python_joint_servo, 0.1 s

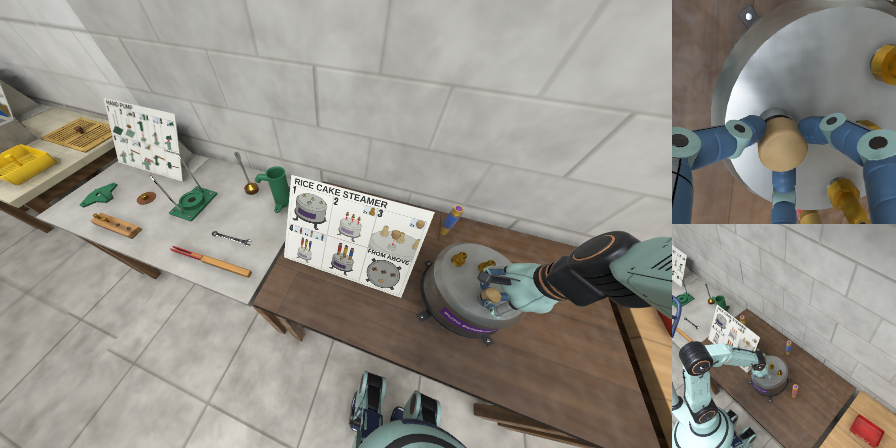R joints 14 -3 134 19 33 -10, 329 -47 208, 17 10 -98, 93 -34 12, 27, tips 0 -23 146, 17 10 146, -19 11 145. Torso joints 225. Base. Camera 44 235 723, 56 20 -81, 34 -94 0
arm.servo_j([0.239, -0.053, 2.334, 0.334, 0.576, -0.167])
arm.gripper.move(0.027)
arm.move_thumb(0.000, -0.023, 0.146)
arm.move_index(0.017, 0.010, 0.146)
arm.move_middle(-0.019, 0.011, 0.145)
torso.move(0.225)
base.move(0.000, 0.000, 0.000)

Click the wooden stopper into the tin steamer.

arm.servo_j([0.238, -0.027, 2.347, 0.354, 0.538, -0.188])
arm.gripper.move(0.012)
arm.move_thumb(0.000, -0.002, 0.135)
arm.move_index(-0.007, -0.005, 0.130)
arm.move_middle(0.006, -0.005, 0.130)
